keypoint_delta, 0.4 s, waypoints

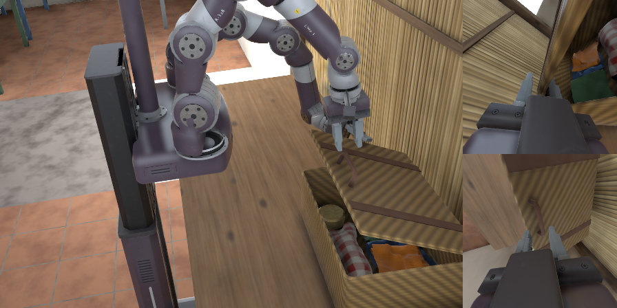R 231 618 971, 11 99 1, 99 -11 8, 36. L 326 765 1183, 53 7 -84, -35 92 -15, 30. Base. Camera 1011, -4 54 84, 100 8 0

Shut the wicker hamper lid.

R505532500500500499500501499 L500500500502495501499503500 B500500500
